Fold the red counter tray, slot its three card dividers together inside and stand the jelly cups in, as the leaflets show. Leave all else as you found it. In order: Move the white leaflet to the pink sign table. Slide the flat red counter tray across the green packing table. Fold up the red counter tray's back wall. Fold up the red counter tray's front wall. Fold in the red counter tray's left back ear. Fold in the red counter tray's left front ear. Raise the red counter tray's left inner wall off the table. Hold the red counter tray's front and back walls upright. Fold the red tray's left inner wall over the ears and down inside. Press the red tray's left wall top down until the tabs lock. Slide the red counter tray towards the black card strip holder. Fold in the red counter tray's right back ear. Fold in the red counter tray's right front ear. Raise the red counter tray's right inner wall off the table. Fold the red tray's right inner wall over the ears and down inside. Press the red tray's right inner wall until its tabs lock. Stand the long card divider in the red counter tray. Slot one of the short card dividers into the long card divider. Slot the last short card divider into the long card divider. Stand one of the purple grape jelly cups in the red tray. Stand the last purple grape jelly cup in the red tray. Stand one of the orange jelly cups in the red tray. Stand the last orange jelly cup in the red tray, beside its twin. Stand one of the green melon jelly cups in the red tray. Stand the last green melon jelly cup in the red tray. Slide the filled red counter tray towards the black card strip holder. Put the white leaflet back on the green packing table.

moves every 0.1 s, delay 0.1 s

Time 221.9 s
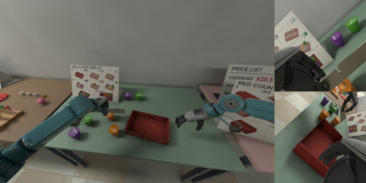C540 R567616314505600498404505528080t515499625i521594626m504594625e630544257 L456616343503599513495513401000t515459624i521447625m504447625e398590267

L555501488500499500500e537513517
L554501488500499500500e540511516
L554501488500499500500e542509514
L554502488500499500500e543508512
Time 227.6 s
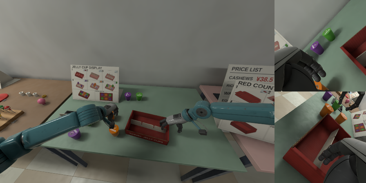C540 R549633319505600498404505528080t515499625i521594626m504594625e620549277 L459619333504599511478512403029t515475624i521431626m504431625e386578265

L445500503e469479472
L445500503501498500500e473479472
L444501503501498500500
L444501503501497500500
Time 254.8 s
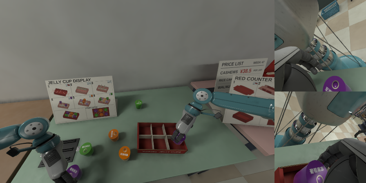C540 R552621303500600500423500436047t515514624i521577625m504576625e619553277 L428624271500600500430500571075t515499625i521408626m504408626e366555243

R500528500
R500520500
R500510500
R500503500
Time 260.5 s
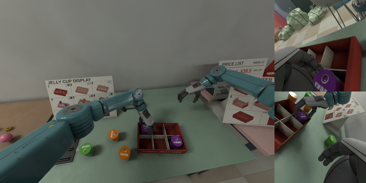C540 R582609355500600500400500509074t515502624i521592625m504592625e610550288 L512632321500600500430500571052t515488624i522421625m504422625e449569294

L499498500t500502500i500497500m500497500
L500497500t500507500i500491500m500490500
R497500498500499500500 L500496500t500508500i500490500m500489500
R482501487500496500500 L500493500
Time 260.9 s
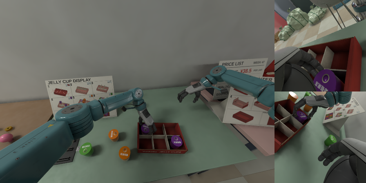C540 R582609355500600500400500509075t515502624i521592625m504592625e611550287 L512631321500600500430500571066t515494624i522412625m504413625e448568294

R465502476500493500500 L500488500e494491503
R456503470500491500500 L498478500i499500500e490486505
R454503469500491500500 L493471499500498500500
R455504469500491500500e503497497 L484475500500492500500
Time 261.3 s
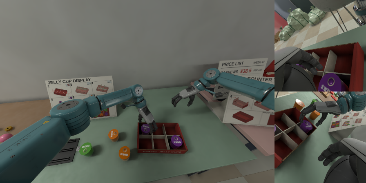C540 R565610344500600501400500497075t515502624i521592625m504592625e614550284 L511623321500600500429500570072t515497624i521410625m504410625e444563296

R454504468499491500500 L475483501500486500500
R454504469499490501500 L469490501500483500500
R454504469500490501500 L467493502499482500500
R455504469500491501500 L466494502499482500500e454495491
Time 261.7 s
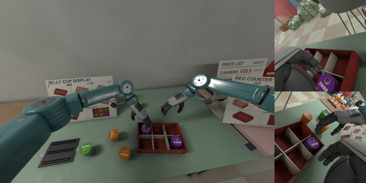C540 R546612331500600500401500483075t515502624i521592625m504592625e613550285 L499617322500600500415499552072t515497624i521410625m504410625e425562295

R455504469500491500500e487499512 L465494502500482500500e456493490
R454504469500490500500e484499515 L465493502500483500500
R454503469500490500500e480502517 L465494501499483500500
R455504469499491501500e477502518 L466494501499482500500
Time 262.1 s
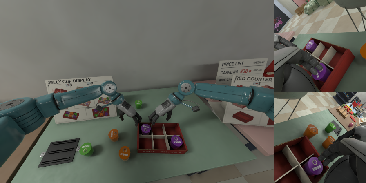C540 R527613318501600501405501470075t515502624i521592625m504592625e607550291 L485615323500600500404500529072t515497624i521410625m504410625e407559290

R455504469499491501500e473504519 L466494502500482500500
R454504469500491501500e470504519 L465493502500482500500
R454503468500491500500e467504519 L465493502500483500500
R455503468500491500500e463503519 L466494501500483500500
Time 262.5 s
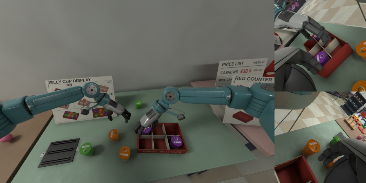C540 R507615306500600500409501458075t515502624i521592625m504592625e594551299 L470612324500600500400500503072t515497624i521410625m504410625e392556282

R455504469500491501500e459504517 L466494501500482500500
R455505470500490501500e457505515 L466494502500482500500
R458507472500491500500e457506512 L468494502500484500500
R470516479500494500500e466511507 L479496501500490500500
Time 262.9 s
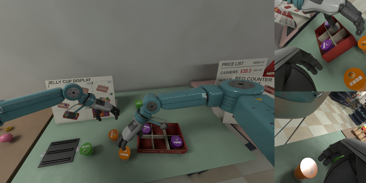C540 R488617293501600500416501446075t515502624i521592625m504592625e576553306 L456609324500600500402500478072t515497624i521410625m504410625e381553272

R482522488500497501500e479514502 L492498501500496500500
R493517495
hold
R500500500500500500500
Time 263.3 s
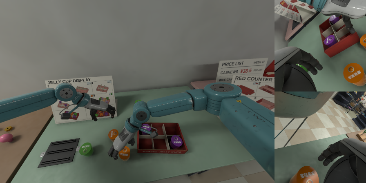C540 R484624290500600500417500444075t515502624i521592625m504592625e571557306 L454609324500600500403500474072t515497624i521410625m504410625e380552271

hold
R500500500
R500507500t500506500i500493500m500494500
R500520499t500511500i500487500m500489500
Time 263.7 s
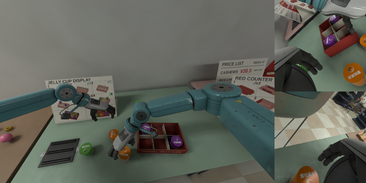C540 R484624290500600500418500443072t515503624i521590625m504590625e570557306 L454609324500600500403500475072t515497624i521410625m504410625e380552271

R500525498t500512500i500487500m500488500
R500520499t500511500i500493500m500488500
R500511500t500503500i500500501m500495500
Rt500501500i500498500m500501500
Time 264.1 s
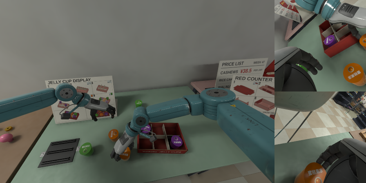C540 R484632289500600500418500443052t515512625i521580625m504579626e570562306 L454609324500600500403500475072t515497624i521410625m504410625e380552271

Rt500505500i499495500m500500499
Rt500509499i499493499m500499499
Rm500497499
Rt501511499i500492499m500495500
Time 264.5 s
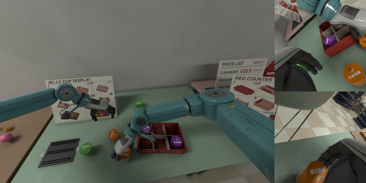C540 R484633289500600500418500443049t515514624i521578625m504579625e569563305 L454609324500600500403500475072t515497624i521410625m504410625e380552271

R500490500
R500474500
R500462500e503475505
R500458500
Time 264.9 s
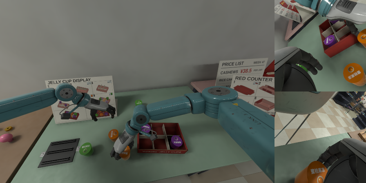C540 R484624289500600500417500444047t515515624i521577625m504577625e571557306 L454609324500600500403500475072t515497624i521410625m504410625e380552271

R503461501
R511467503
R523477507
R537489511
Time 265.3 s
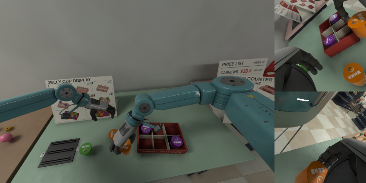C540 R488610291500600500417500444047t515515624i521577625m504577625e577549306 L454609324500600500403500475072t515497624i521410625m504410625e380552271

R546498513e543497486
R550501514e545498482
R550501515e542498480
R550501514
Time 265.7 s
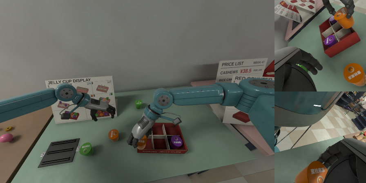C540 R508610296500600500417500444047t515515624i521577625m504577625e595549299 L454609325500600500403500475072t515497624i521410625m504410625e380553271

R550501515
R550501514
R542506512
R529514509
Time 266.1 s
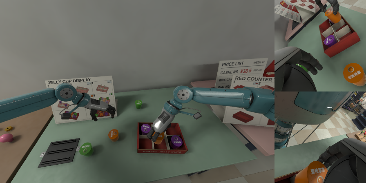C540 R528611302499600500417500444047t515515624i521577625m504577625e610550288 L454609324500600500403500475072t515497624i521410625m504410625e380552271

R516522505e504506495
R506528502e499508500
R501532501e496511502
R500532500
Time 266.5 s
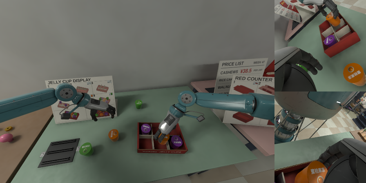C540 R533622303500600500418500443047t515515624i521577625m504577625e610553287 L454609324500600500403500475072t515497624i521410625m504410625e380552271

R500528500
R500522500
R500513500
R500505500
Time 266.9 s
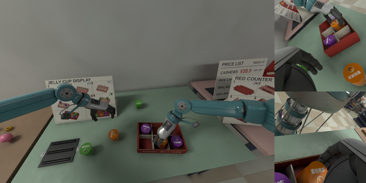C540 R533632303500600500418500443047t515515624i521577625m504577625e608558288 L454609324500600500403500475072t515497624i521410625m504410625e380552271

R500501500
hold
hold
R500501500t500505500i500497500m500498500 L510508490500493500500t501501500i500498500m500498500
Rt501500500i500499500m500499500 L519515480500486501500
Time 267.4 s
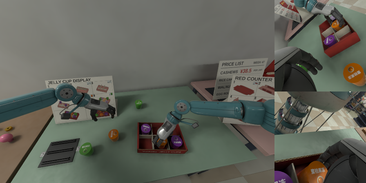C540 R533632303500600500418500443047t515515624i521577625m504577625e608558288 L455609324500600500404500473072t515497624i521410625m504410625e380553271

Rt500499500i500501500m500501500 L523520475500483501500
R501500501t500499500i500502500m500502500 L522521478500484500500
Rt500499500i500502500m500503500 L516525484500489499500
R500499501t500498500i500503500m500503500 L509526491
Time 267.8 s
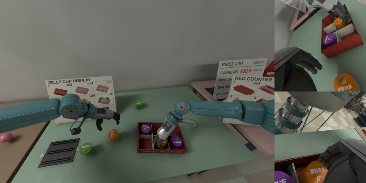C540 R533632303500600500418500443051t516513625i521579626m504579626e608558288 L464618315499600500412499453075t515498624i521408625m504408625e380557270

R500497500t500492500i500509500m500509500 L503518496
R500495500t499489500i500512500m500512500 L501507499
R500493499i500509500
R499488500t500496500
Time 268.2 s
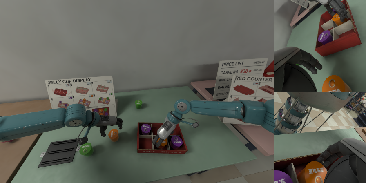C540 R533631303500600500417500444067t515506625i521588626m503588626e609558287 L465624313500600500413500451075t515498624i521408625m504408625e381559270

R498478503500501500500
R495470509500503500500m501500500
R490476520500510500500e496489506
R486488531500516500500e490492510
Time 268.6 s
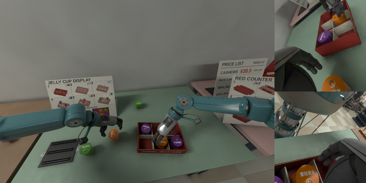C540 R532621306500600500416500446075t515502625i521592626m504592626e609554288 L465624313500600500413500451075t515498624i521408625m504408625e381559270

R484496538500519500500e487496512
R483498541500520500500e484499513
R483498541500520500500e483500513
R482498541500520500500e483498512
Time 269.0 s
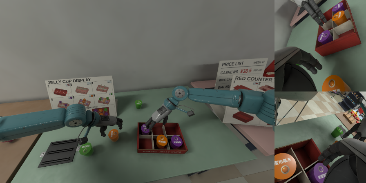C540 R525619322500600500404500472075t515502625i521592626m504592626e602553294 L465624313500600500413500451075t515498624i521408625m504408625e381559270

R482499541501520500500
R483499541501520500500
R483498541501520500500
R483498541501520500500
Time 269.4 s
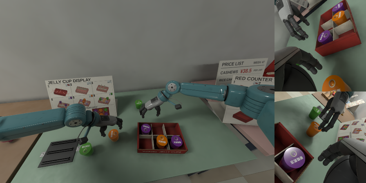C540 R518619339500600499400500500075t515502625i521592626m504592626e594552299 L465623313500600500413500451075t515498624i521408625m504408625e381559270

R482498541501520500500e475496512
R482499541501520500500e472495512
R482499541501520500500e470496511
R483499541501521500500e468498510
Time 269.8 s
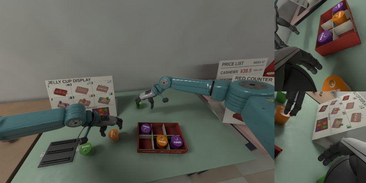C540 R511618356500600499404501529075t515502625i521592626m504592626e582551305 L465623313500600500413500451075t515498624i521408625m504408625e381559270

R483499540501521500500e466499509
R484502538501519500500e464501506
R488512528501513500500
R493521517501508500500
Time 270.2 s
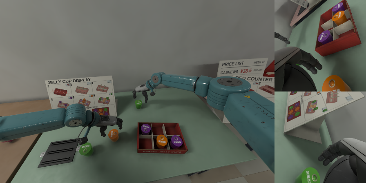C540 R504618372500600499416500554075t515502625i521592626m504592626e567553308 L465623313500600500413500451075t515498624i521408625m504408625e381559270

R497517508
R499507503
hold
hold
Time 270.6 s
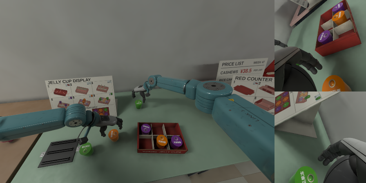C540 R503623375500600500419500558075t515502625i521592626m504592626e564556308 L465623313500600500413500451075t515498624i521408625m504408625e381559270

hold
L499513500t500493500i500507500m500506500
L499525500t500488500i500512500m500511500
L499525500t500487500i500513500m500512500
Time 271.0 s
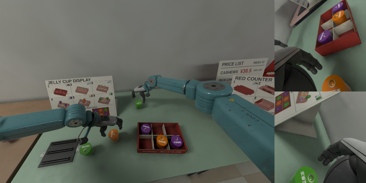C540 R503624375500600500418500558075t515502625i521592626m504592626e564556308 L465627313500600500413500451067t515494624i521412625m504411625e382562270

L500515500t500489500i500511500m500512500
L500507499t500499500i500501500m500499500
Lt500494500i500502500m501497500
Lt500492500i500503500m501497500
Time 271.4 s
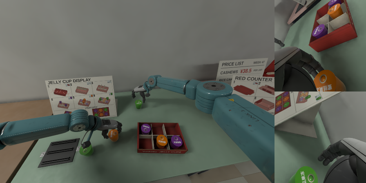C540 R503624375500600500418500558075t515502625i521592626m504592626e564556308 L465633313500600500413500451052t515487624i521420625m504420625e382564270

Lt500490499i500507499m500504499
Lt501490498i500509499
L500497501t501491499m500505500
L500482501t501491499i500509499
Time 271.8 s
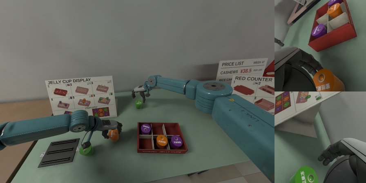C540 R503624375500600500418500558075t515502625i521592626m504592626e564556308 L465633313500600500413500451048t515484624i521421625m504420625e382564270

L500465500
L501457499t501490499
L502457500e496478502
L510464501e503481509
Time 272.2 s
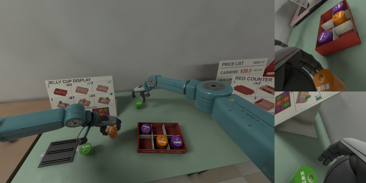C540 R503624375500600500418500558075t515502625i521592626m504592626e564556308 L465619313500600500413500451047t515484624i522422625m504422625e380556270

L521473502
L536485504
L547495506
L553500506
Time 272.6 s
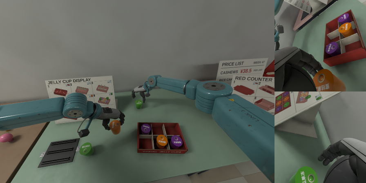C540 R503623375500600500418500558075t515502625i521592626m504592626e564556308 L476609314500600500413500451047t515484624i522422625m504422625e389554280

L554501506
L554500506e548503529
L554500506
L554500506
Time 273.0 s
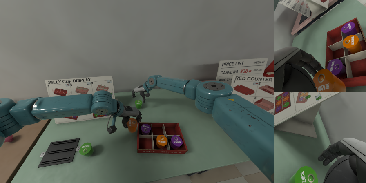C540 R503623375500600500418500558075t515502625i521592626m504592626e564556308 L499610316500600500413499451047t515484624i522422625m504422625e409556292

L555500506
L554500506
L552502505
L542508504e541503504
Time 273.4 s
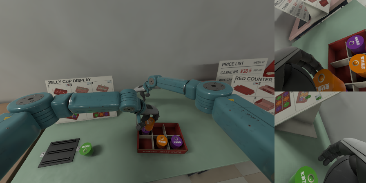C540 R503624375500600500418500558075t515502625i521592626m504592626e564556308 L519610318500600499413499451047t515484624i522422625m504422625e425558296

L529516503
L514524503
L504531501
R500500500 L500533500
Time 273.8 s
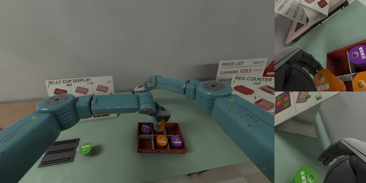C540 R503624375500600500418500558075t515502625i521592626m504592626e564556308 L532618320500600500413500451047t515484624i522422625m504422625e439563296

L499532500t502490499i499507499m500502499
L500526500
L500520500
L500511500
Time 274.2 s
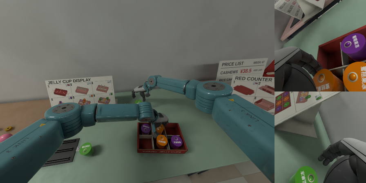C540 R503624375500600500418500558075t515502625i521592626m504592626e564556308 L532630320500600500413500451047t516484624i521422625m504422625e440570294

hold
hold
hold
hold
R500513499t500502500i500498500m500497500 L499500500t500492499i499506500
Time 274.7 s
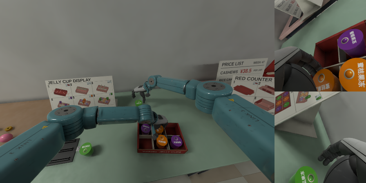C540 R503624375500600500418500558075t515502625i521592626m504592626e564556308 L532632320500600500413500451047t516484624i521422625m504422625e440570294

R500525498t500507500i500493500m500492500 L499501500t500497500i500502500m500501500
R500525498t500511500i500489500m500488500 Lt500501500i500499500m500499500
R500515500t500510500i500489500m500488500 L499500500t500501500
R500507500t500510500i500489500m500493500 Lt500502500i500498500m500498500
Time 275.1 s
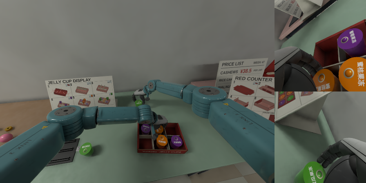C540 R503632375500600500418500558055t515511625i521581626m504580626e561562306 L532632320500600500413500451050t516486624i521420625m504421625e440571294

Rt500503500i500495500m500494500 L499499500t500502500i500498500m500497500
Rt500500499i500499500m500499500 L500497500t500506500i500494500m500494500
Rt500504499i499498499m500499499 L500496500t500511500i500490500m500489500
Rt500510499i499495499m500498499 L501493499t499510500i500491500
